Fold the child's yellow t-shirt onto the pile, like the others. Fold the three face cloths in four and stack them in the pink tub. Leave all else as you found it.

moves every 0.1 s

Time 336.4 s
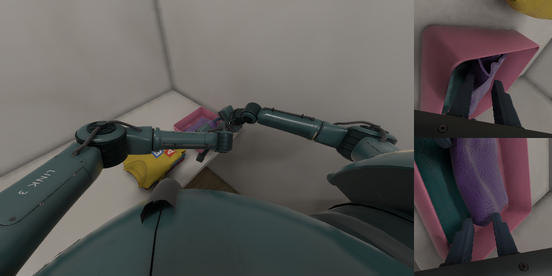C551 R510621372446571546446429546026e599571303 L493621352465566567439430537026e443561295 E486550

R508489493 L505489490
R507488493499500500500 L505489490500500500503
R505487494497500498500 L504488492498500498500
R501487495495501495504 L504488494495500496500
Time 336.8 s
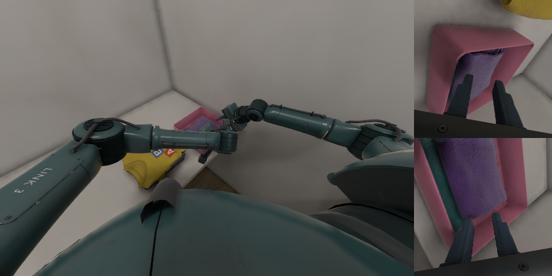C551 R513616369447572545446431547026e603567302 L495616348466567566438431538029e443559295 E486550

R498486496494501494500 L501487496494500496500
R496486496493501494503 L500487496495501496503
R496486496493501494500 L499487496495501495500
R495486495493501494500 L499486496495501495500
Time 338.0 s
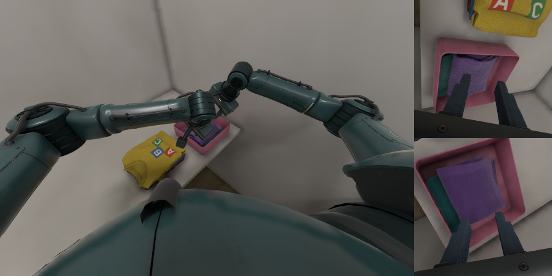C551 R503598364467590529441456568035e588560315 L484598340481586547428455554035e422551294 E486550

R481485497495503497500 L470484488493500497500
R482486497495503497500e478489513 L471485489494500497500
R488491498497502498500 L481491493496500498500
hold
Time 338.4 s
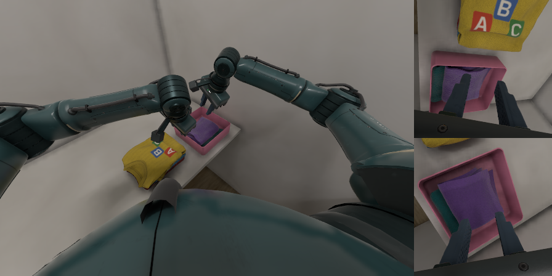C551 R496592363472593525442463572035e580556320 L473592336485590540427463557035e410548290 E486550

hold
L501500500
E498499
E484495
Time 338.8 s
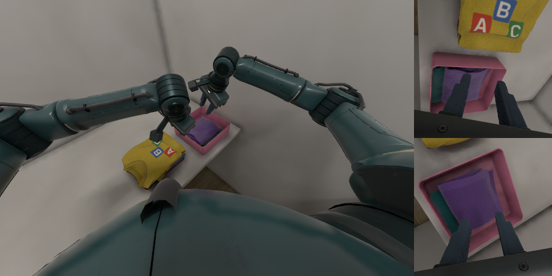C551 R496592363472593525442463572035e579556320 L473592335485591539427463557035e410548290 E486550

E457486
E424475
E392465
E367457
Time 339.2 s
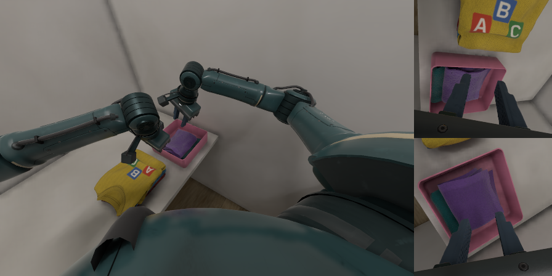C547 R470593359467593519429463560035e560557333 L453593327477591536417463542035e400550271 E475546

E354452
E354452
E366456
E390464
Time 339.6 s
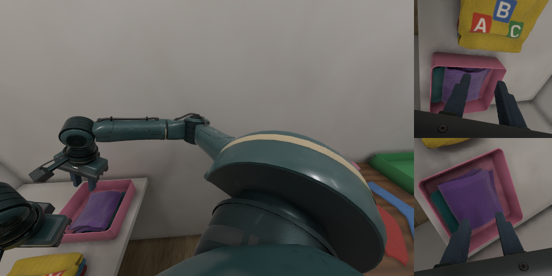C534 R395598310463593494407463502035e481562347 L401598274460591514409463480035e396554197 E436534

E424475
hold
hold
hold
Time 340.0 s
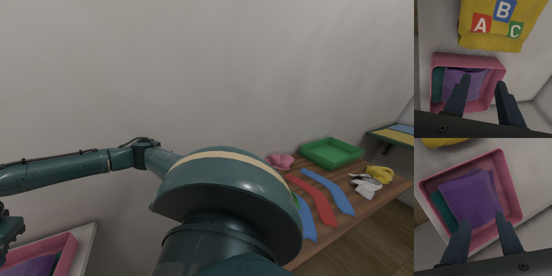C529 R378600280466593485410463478035e451564337 L393600247458591503417463458035e407556171 E421529

hold
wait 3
B500500498
B498500492
B494500482
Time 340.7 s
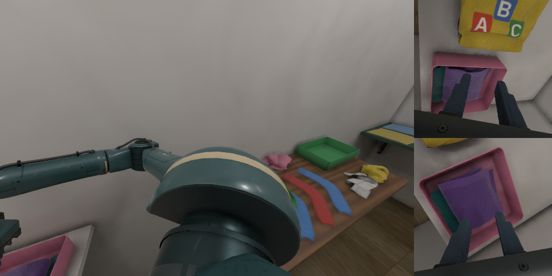C529 R377600279466593484410463477035e451564337 L393600246458591503417463457035e408556171 E420529

B491499472
B488499462
B485500452
R501500500 B482500444
